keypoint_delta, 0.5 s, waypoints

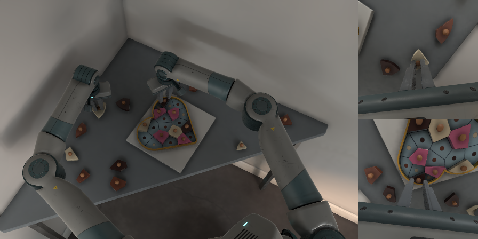R -29 1318 747, -5 99 9, -86 0 -51, 25. L -285 1332 707, -2 99 10, -98 0 -18, 13. Base. Camera 1374, 2 90 44, 100 -2 0

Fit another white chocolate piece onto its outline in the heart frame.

R516489527527498538455498495 L560462457515500513506500489 B500500500
